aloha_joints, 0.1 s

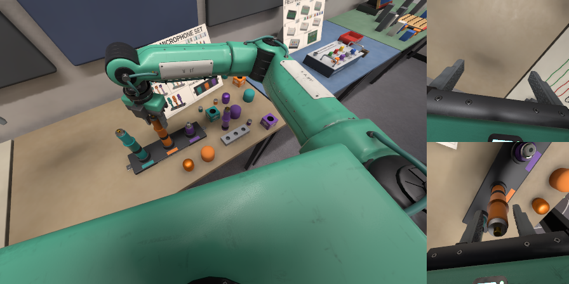R joints 86 9 -82 102 -93 98 125, 473 78 170, 1 0 -100, -53 -85 0, 50. L joints 99 80 -75 114 -78 112 -107, 448 460 298, -1 0 -100, -60 80 1, 110. Torso joints 593. Base. Camera 119 -18 568, 48 -15 -86, -30 -95 0
[1.730, 1.401, -1.312, 1.981, -1.369, 1.947, -1.871, 1.00, 1.501, 0.150, -1.429, 1.784, -1.622, 1.717, 2.186, 0.45, 0.593, 0.000, 0.000, 0.000]

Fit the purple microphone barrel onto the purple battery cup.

[1.729, 1.402, -1.312, 1.982, -1.370, 1.946, -1.871, 1.00, 1.512, 0.150, -1.419, 1.783, -1.609, 1.726, 2.187, 0.45, 0.593, 0.000, 0.000, 0.000]
